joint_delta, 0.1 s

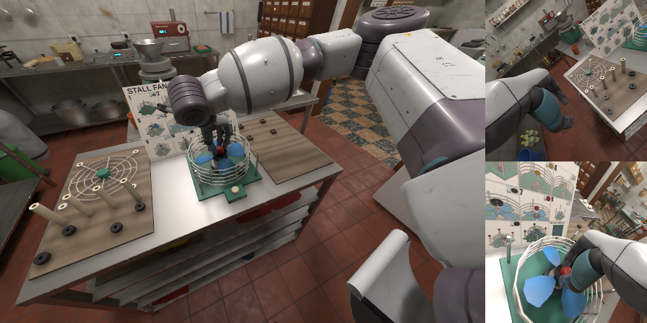R joints 138 47 -109 122 -112 102 -48, 665 -220 113, 0 2 -100, 51 -86 -1, 21, tips 21 36 153, 29 77 154, 5 79 154. L joints 89 85 -35 116 93 -74 9, 620 439 284, 1 -1 -100, -93 38 -1, 18, tips 21 -31 153, 23 -84 155, 9 -54 93. Torso joints 363. Base. Head -33 45. Camera 226 -45 496, 60 -39 -70, -54 -84 0

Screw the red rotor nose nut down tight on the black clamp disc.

R551431432429647530702485t501516495i499491497m501494498 L500501500500501501499501t500500500i500500500m500500500 B500500500
